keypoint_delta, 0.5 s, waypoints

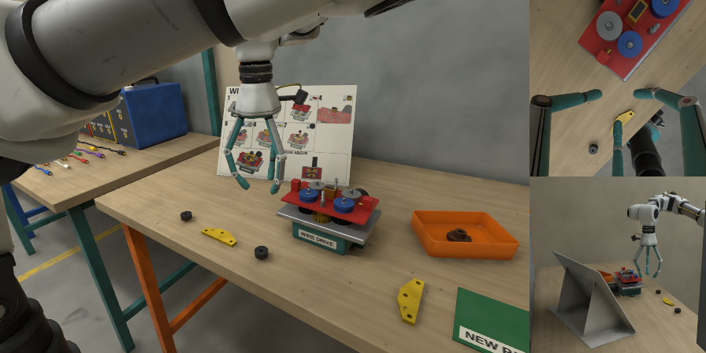R -16 260 524, 1 100 0, -44 0 -90, 57, tips 0 -35 199, 30 18 200, -30 18 199. Base. Camera 1205, -2 42 90, 100 5 0

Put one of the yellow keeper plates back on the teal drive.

R396580482512500496486500501t500501500i500500500m501500500 B500500500
